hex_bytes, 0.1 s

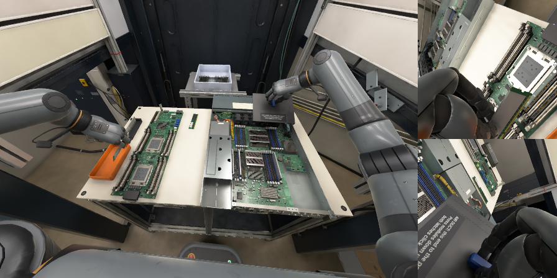R 308 373 575, -2 90 43, -100 -5 7, 9, tips 16 33 123, 25 59 124, 6 59 124, -14 43 56. L -340 410 343, -14 91 39, -98 -20 10, 0, tips 16 -41 123, 24 -55 125, 6 -53 124, -14 -43 57. Base. Camera 535, 0 74 67, 100 0 0

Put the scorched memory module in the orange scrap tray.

800800800800800800FFF80080080080080080080080080080080080084E91F8247DA7FD81AFFF800800800800800800800800800800800800800800800
